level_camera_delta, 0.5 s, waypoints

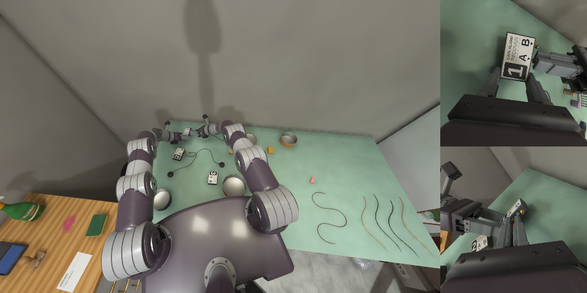R -189 781 639, -85 47 22, 43 41 80, 8. L -240 806 609, 52 73 44, 85 -47 -22, 54. Base. Camera 844, 0 83 56, 100 0 0

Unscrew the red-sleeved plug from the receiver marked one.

R500500500608441472492 L500499500500500500490 B500500500
